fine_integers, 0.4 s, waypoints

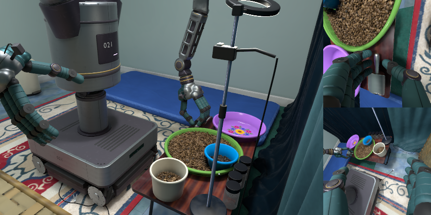R 379 -464 417, 52 53 -67, 32 -85 -42, 202, tips 0 -119 232, 37 116 235, 0 116 235, -37 116 235. L 543 307 53, 39 -14 -91, -92 -1 -40, 34, tips 0 33 232, 37 -30 234, 0 -30 235, -37 -30 235. Camera 973 -884 724, -45 79 -43, 86 50 2
37859,-46431,41694,-24658,-2354,-8345,20170,0,-11909,23205,3685,11639,23471,0,11639,23471,-3685,11640,23471,54303,30655,5259,-20244,20734,-5712,3443,0,3265,23186,3685,-3007,23450,0,-3008,23450,-3685,-3009,23450

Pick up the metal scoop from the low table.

37802,-46455,41695,-24659,-2358,-8362,20170,0,-11900,23209,3685,11633,23473,0,11633,23473,-3685,11633,23473,55234,30848,3366,-20427,20854,-5480,3471,0,3429,23215,3685,-3041,23509,0,-3042,23509,-3685,-3042,23509
